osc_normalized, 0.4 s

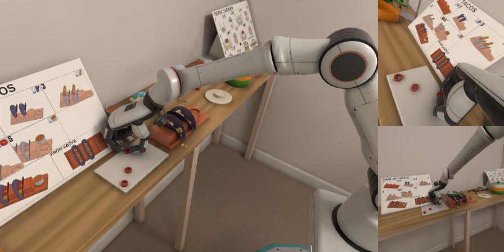R 790 40 871, 0 0 -100, 96 29 0, 4, tips 24 47 154, 26 82 156, 9 62 103, -14 58 92, -30 56 83. Base. Camera 425 604 1491, 23 -76 -60, -93 -35 9

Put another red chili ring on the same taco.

[0.002, -0.003, 0.024, 0.000, 0.000, 0.000, 0.99, -0.005, 0.012, -0.004, 0.000, 0.000, 0.000, 0.001, 0.002, -0.025, 0.001, 0.000, -0.027, 0.003, 0.005, -0.021, 0.000, 0.000, 0.000]
